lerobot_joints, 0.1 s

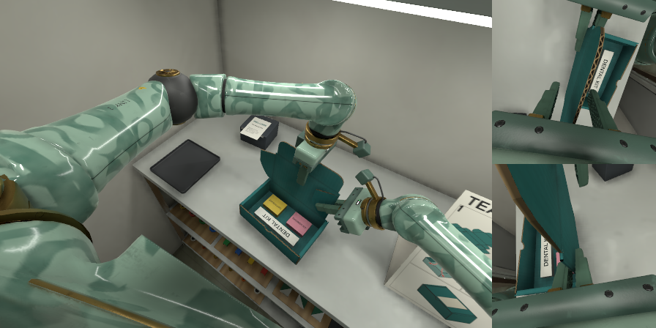R joints 45 29 -66 92 87 -53 -18, 456 9 970, 16 73 -66, 98 -22 -1, 7. L joints 79 21 -85 87 112 -108 -2, 474 74 1045, 0 0 -100, -98 22 0, 46. Torso joints 455. Base. Camera 99 39 1488, 56 32 -76, 50 -87 0
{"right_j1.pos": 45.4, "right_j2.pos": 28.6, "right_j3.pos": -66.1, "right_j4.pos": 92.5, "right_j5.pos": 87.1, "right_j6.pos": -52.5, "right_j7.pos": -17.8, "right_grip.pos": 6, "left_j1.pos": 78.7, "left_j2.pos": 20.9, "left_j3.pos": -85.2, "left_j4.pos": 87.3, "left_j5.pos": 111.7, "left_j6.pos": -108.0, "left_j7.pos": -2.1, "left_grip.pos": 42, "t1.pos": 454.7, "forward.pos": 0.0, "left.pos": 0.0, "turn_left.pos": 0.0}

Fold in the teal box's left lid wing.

{"right_j1.pos": 45.3, "right_j2.pos": 28.5, "right_j3.pos": -66.1, "right_j4.pos": 92.6, "right_j5.pos": 86.8, "right_j6.pos": -52.4, "right_j7.pos": -17.7, "right_grip.pos": 0, "left_j1.pos": 78.6, "left_j2.pos": 23.8, "left_j3.pos": -84.6, "left_j4.pos": 88.2, "left_j5.pos": 112.0, "left_j6.pos": -108.2, "left_j7.pos": -4.0, "left_grip.pos": 42, "t1.pos": 454.7, "forward.pos": 0.0, "left.pos": -0.1, "turn_left.pos": 0.0}
